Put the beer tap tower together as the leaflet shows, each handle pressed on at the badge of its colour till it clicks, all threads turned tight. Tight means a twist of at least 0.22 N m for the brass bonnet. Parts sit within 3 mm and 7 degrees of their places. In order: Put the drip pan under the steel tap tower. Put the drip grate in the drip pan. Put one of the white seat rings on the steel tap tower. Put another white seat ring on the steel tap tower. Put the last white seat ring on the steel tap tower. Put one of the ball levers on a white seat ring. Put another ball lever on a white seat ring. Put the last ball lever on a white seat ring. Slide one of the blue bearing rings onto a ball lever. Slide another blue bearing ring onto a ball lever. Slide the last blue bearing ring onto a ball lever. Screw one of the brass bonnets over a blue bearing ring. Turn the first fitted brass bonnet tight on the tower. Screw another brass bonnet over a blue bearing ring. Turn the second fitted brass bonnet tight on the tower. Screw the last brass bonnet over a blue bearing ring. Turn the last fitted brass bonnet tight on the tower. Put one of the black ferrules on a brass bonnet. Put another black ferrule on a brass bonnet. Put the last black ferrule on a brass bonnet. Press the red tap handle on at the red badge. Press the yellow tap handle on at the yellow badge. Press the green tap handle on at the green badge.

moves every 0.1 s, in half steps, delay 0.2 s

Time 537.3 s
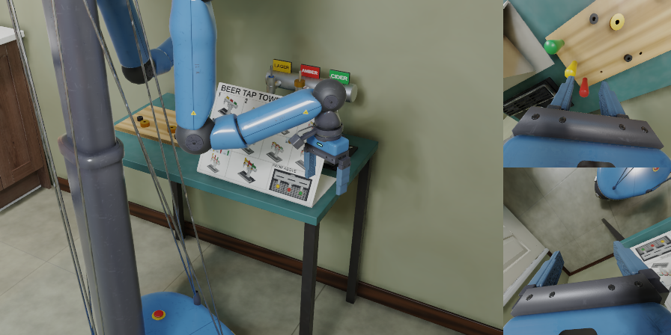C530 R543689547502600500435501576094e466655548 L453703722505600502458501591048e414652651

L416572506497448504500
L428560504499456503500
L441552502499466503500
L457542503499474503500
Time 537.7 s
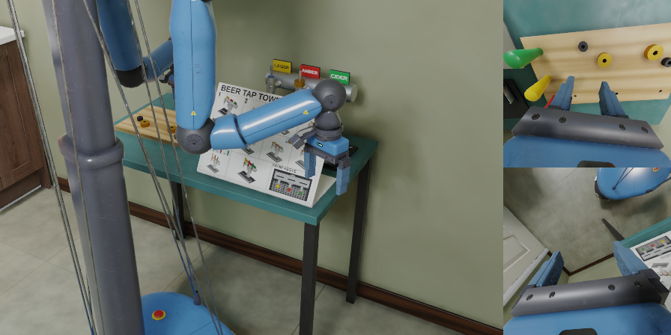C530 R543689547502600500435501576094e466655548 L434719724502600501425501567048e409654648

L468536503499478503500
L479528502500486500500
L487520502500492500500
L494510501
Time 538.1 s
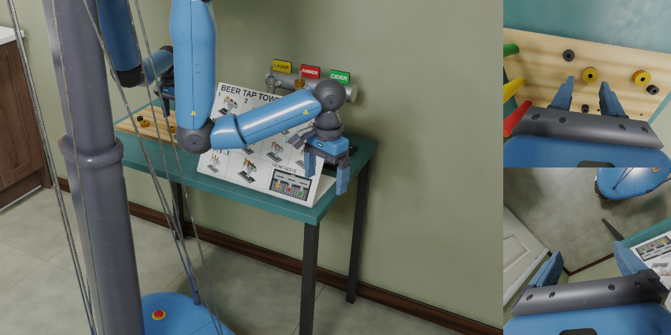C530 R543689547502600500435501576094e465655548 L426728724500600500415500552048e407654648

L497504499
hold
hold
L500500500
hold
